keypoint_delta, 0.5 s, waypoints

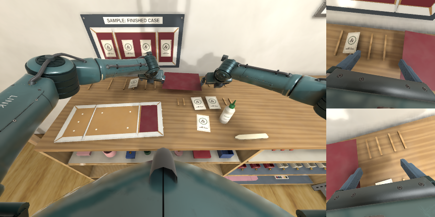R 279 412 561, 13 78 62, 99 -10 -9, 108. L -63 408 587, -6 77 63, 99 13 -6, 109. Base. Head 0 48. Camera 487, 0 74 67, 100 0 0

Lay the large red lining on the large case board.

R446500417485500493495501509 L452499401500499506490501494 E500500
